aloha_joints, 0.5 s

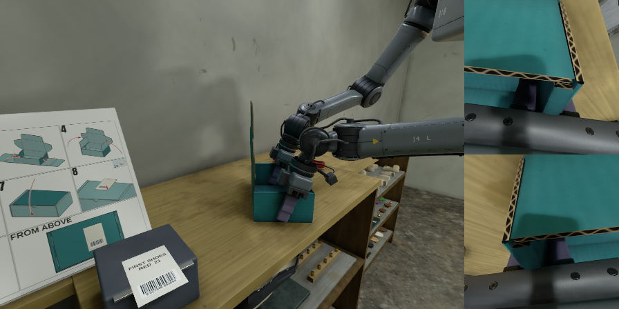R joints 25 12 -52 72 -26 -60 61, 515 -46 25, 35 4 -94, -24 97 -5, 18. L joints -2 7 -25 89 26 -69 13, 457 191 24, 31 13 -94, -24 97 5, 18. Torso joints 718. Base. Camera 416 757 349, 29 -92 -28, -95 -30 -1
[-0.033, 0.118, -0.429, 1.551, 0.462, -1.203, 0.225, 0.19, 0.437, 0.217, -0.909, 1.251, -0.451, -1.055, 1.067, 0.19, 0.718, 0.000, 0.000, 0.000]

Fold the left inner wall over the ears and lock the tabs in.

[-0.050, 0.129, -0.429, 1.587, 0.468, -1.194, 0.224, 0.32, 0.431, 0.225, -0.904, 1.274, -0.448, -1.047, 1.067, 0.32, 0.718, 0.000, 0.000, 0.000]
